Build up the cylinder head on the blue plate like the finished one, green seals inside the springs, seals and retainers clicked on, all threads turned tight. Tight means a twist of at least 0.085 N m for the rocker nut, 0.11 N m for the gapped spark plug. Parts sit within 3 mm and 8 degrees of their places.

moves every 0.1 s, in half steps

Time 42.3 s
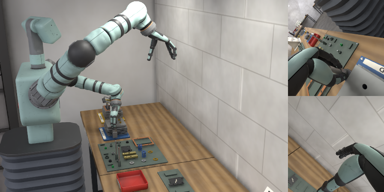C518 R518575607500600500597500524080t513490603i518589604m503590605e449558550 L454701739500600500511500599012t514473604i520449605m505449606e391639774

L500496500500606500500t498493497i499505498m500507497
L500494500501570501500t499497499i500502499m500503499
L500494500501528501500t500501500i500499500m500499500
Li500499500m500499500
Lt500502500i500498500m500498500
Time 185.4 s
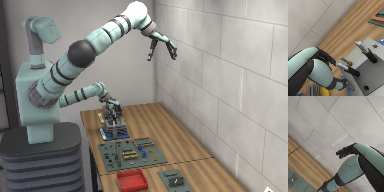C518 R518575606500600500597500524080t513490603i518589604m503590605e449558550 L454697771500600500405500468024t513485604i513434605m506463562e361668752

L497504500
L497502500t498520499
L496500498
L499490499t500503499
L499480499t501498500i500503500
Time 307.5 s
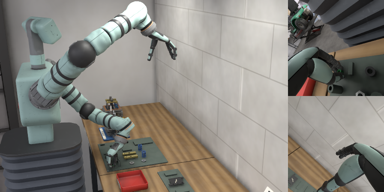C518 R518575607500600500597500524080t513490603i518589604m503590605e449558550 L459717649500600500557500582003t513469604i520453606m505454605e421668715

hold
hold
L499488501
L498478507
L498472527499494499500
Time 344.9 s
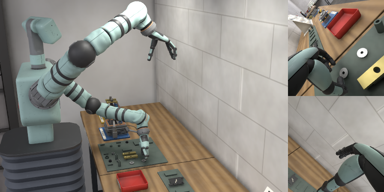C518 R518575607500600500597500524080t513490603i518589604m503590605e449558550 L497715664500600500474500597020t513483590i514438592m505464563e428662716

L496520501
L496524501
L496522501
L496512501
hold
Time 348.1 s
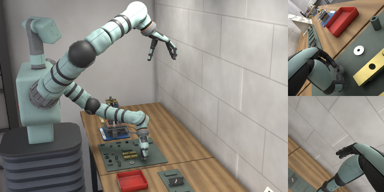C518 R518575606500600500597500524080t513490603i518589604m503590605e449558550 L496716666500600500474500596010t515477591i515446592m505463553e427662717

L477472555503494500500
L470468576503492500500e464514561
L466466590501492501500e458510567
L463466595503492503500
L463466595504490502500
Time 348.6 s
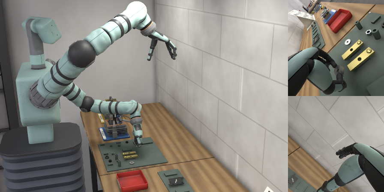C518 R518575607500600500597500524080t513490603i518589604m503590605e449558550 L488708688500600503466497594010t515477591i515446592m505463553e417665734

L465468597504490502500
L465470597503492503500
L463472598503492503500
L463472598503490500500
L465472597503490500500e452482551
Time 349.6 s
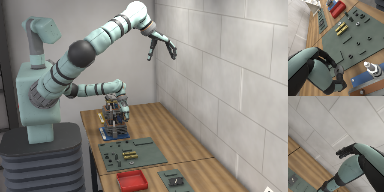C518 R518575607500600500597500524080t513490603i518589604m503590605e449558550 L469694741497600509450491586010t515477591i515446592m505463553e390654765

L463478595504490502500
L465480594503492500500
L466484590503492500500
L471494571504492502500
L480504549
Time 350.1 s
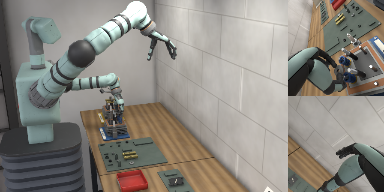C518 R518575607500600500597500524080t513490603i518589604m503590605e449558550 L460691765496599511443488582010t515477591i515446592m505463553e380646772

L489504524503498500500
L497502506
hold
hold
L497496497
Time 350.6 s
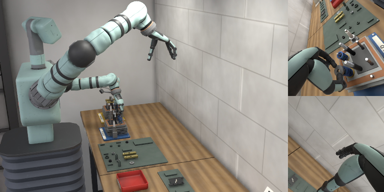C518 R518575607500600500597500524080t513490603i518589604m503590605e449558550 L460692767496599512443488581010t515477591i515446592m505463553e379646772

Lt499494498i501507496
hold
hold
hold
L499498496
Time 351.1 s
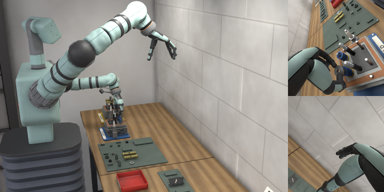C518 R518575607500600500597500524080t513490603i518589604m503590605e449558550 L460692767496599512443488581010t514477591i515447591m505463553e379646772

hold
hold
hold
L497498497504500502500
L497502497507500502500
L499502496
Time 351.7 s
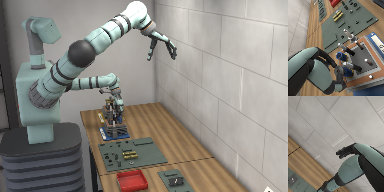C518 R518575607500600500597500524080t513490603i518589604m503590605e449558550 L460692766495599515443485581010t514477591i515447591m505463553e379646772

L500502497503500500500
L499502499
L497502500
hold
hold
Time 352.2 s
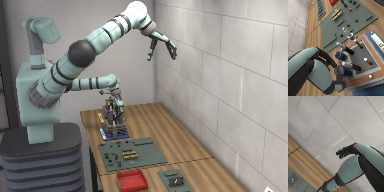C518 R518575607500600500597500524080t513490603i518589604m503590605e449558550 L460693766495599516443484581010t514477591i515447591m505463553e379647772

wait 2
L499502499
L499508499
hold
L497500497
hold
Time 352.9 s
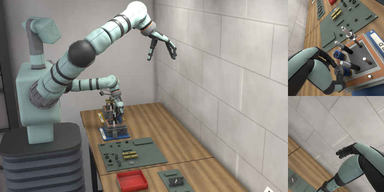C518 R518575607500600500597500524080t513490603i518589604m503590605e449558550 L460695766495599516443484581010t514477591i515447591m505463553e379647771

hold
Lt500495497i501505498
Lt500498499i500502499
Lt500501500i500499500
Lt500502500
Lt500503500i500498500
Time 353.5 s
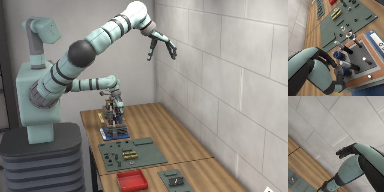C518 R518575607500600500597500524080t513490603i518589604m503590605e449558550 L460695766495599516443484581011t514478591i515446591m505463553e379647771

Lt499504500i499495500m500500501
Lt500504500i499493500m500501505
Lm500501506
Lm500501506
Lm500500504
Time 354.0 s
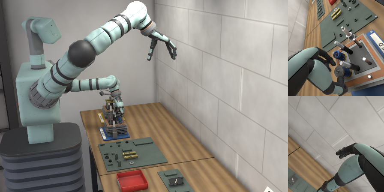C518 R518575607500600500597500524080t513490603i518589604m503590605e449558550 L460695766495599516443484581019t514483591i514439591m505464559e379647771

L497494500t500500499m500500503
L497482500
L499470499
L499476499
hold
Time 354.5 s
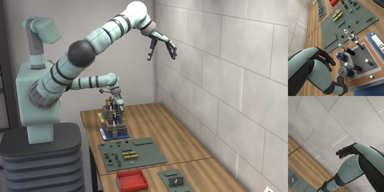C518 R518575607500600500597500524080t513490603i518589604m503590605e449558550 L460691766495599516443484581019t514483590i514439591m505464562e379645772

hold
hold
L502486487500498500500t500501500i500499500
L505474470499494499500e501500499
L509478442497488497500e503510494
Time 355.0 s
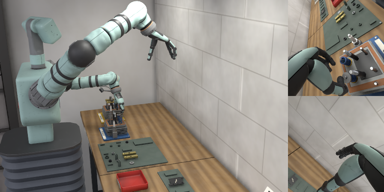C518 R518575607500600500597500524080t513490603i518589604m503590605e449558550 L461688762495599515440485579020t514483590i514438591m505464562e379645772

L514488416497484497500e506518489
L517500399496482496500
L519508394496482496500
L520514393496482496500
L521516395496480496500e528546463
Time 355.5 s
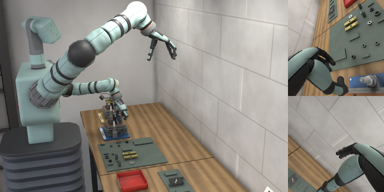C518 R518575607500600500597500524080t513490603i518589604m503590605e449558550 L466690734496599512427489567020t514483590i514438591m505464562e383652768

L520520396494480497500e530552456
L519522397494480497500e531552449
L519522397496482496500e531550443
L517522396496482496500e530548436
L517526396496480496500e529548429
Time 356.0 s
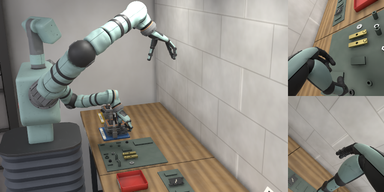C518 R518575607500600500597500524080t513490603i518589604m503590605e449558550 L472697705497600507415494553020t514483590i514438591m505464562e392666753

L519526397496480496500e528546422
L520528399496482496500e526542417
L518528400494482497500
L518530400494482497500
L517532401497482497500
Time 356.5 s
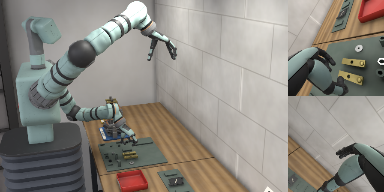C518 R518575607500600500597500524080t513490603i518589604m503590605e449558550 L478706676499600503407498537020t514483590i514438591m505464562e399676730

L515534406497482497500e534504440
L515534414496484498500e545488466
L510530438496488498500e533490471
L507522463497492497500e515498475
L502512484
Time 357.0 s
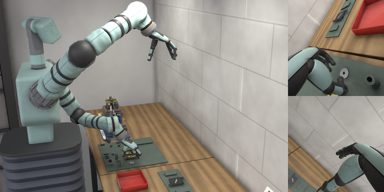C518 R518575607500600500597500524080t513490603i518589604m503590605e449558550 L482714658500600500403500526020t514483590i514438591m505464562e407676717

hold
hold
hold
hold
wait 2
L498498504
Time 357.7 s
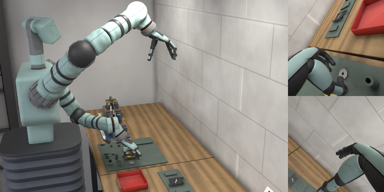C518 R518575607500600500597500524080t513490603i518589604m503590605e449558550 L482715658500600500403500526020t514483590i514438591m505464562e407676717

hold
hold
hold
L497508503
L497520503
L497524503
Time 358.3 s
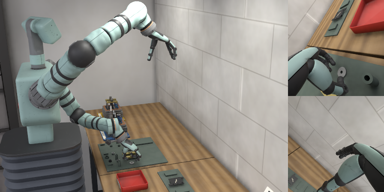C518 R518575607500600500597500524080t513490603i518589604m503590605e449558550 L482717659500600500403500526020t514483590i514438591m505464562e407676717

L497522503
L497512500
L497502500
hold
Lt500497500i500502501
Lt500495501i500504501
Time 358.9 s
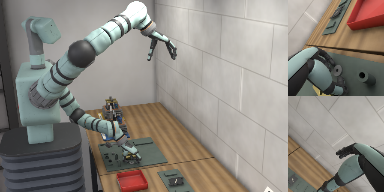C518 R518575607500600500597500524080t513490603i518589604m503590605e449558550 L482720659501600500403501526020t514483590i514438591m505464562e406677717

hold
Lt500497500i500504500
Lt500498500i500505501
hold
Lt500498500i500504501
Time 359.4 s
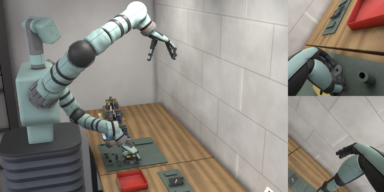C518 R518575607500600500597500524080t513490603i518589604m503590605e449558550 L482720659501600500403501526012t514478591i514444591m505464562e406677717

Lt500501500i500501500
Lt500499499i500502499
Lt501496498i501504498m500500498
Lt501495498i501505498m500500497
hold
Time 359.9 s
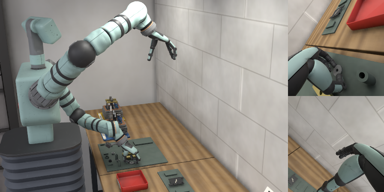C518 R518575607500600500597500524080t513490603i518589604m503590605e449558550 L482720659500600500403500526010t514477590i515446590m505464560e406677717

Lt501495499i501506499m500500497
hold
Lm500500497
hold
L497494500
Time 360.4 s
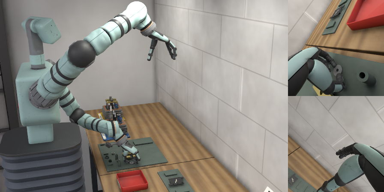C518 R518575607500600500597500524080t513490603i518589604m503590605e449558550 L482720659500600500403500526009t514477590i515446591m505464556e406677717

L497488500m500500498
L499484501
L499484501t501493497i501507497m500500498
hold
hold
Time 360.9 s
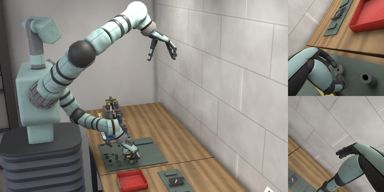C518 R518575607500600500597500524080t513490603i518589604m503590605e449558550 L482718659500600500403500526009t515477591i515446592m505464554e406677717

L497496503m500499499
hold
L497496503
L495490515500504500500
L491482534500508500500
L487474559499514499500
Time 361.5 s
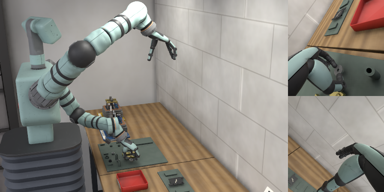C518 R518575606500600500597500524080t513490603i518589604m503590605e449558550 L481716662500600500404500529010t515477591i515446592m505463553e405676721

L482468580496520498500
L479468594497524497500e483466604
L479468600499526499500e483454607
L479468600499526499500
L480468601499526499500
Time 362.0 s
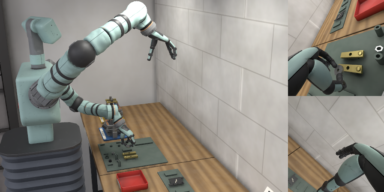C518 R518575607500600500597500524080t513490603i518589604m503590605e449558550 L476708687502600498413503549010t515477591i515446592m505463553e399667748

L480468601499526499500
L479470600497526497500
L480470601497526497500
L479470603499526499500
L479472603500526497500e468438547
